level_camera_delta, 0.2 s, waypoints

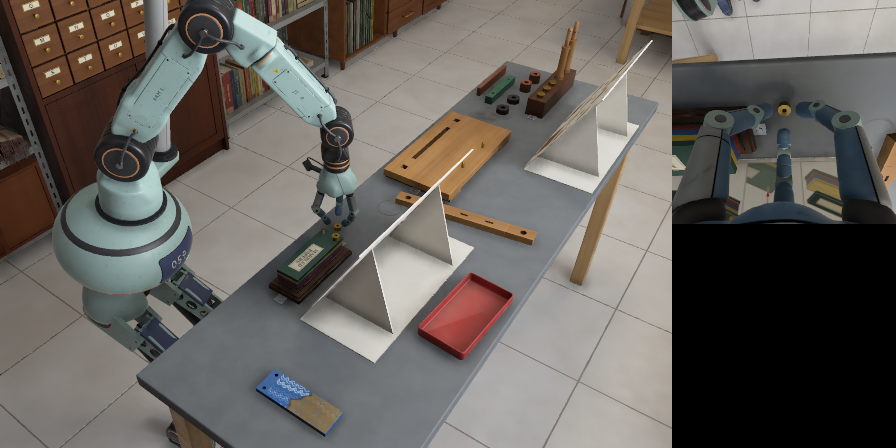R -6 966 1178, 0 100 0, 93 0 36, 32, tips 0 -24 146, 21 12 147, -21 12 146. Base. Camera 1004, -1 64 77, 100 1 0

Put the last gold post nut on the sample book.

R501507500500500500497t500502500i498499500m502499500 B500500500
